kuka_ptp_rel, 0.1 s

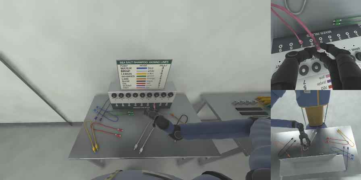R joints 49 54 -102 136 41 -71 -22, 611 -145 1040, 77 14 -63, 3 97 26, 0, tips 0 -7 174, 15 21 179, -15 1 175. Torso joints 928. Base. Camera 138 -8 1749, 73 -1 -68, -1 -100 0

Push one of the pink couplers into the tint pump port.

PTP_REL {A1 0.20, A2 1.59, A3 0.68, A4 0.44, A5 -0.54, A6 -0.85, A7 1.43}
SET_torso({t1 -1.6})
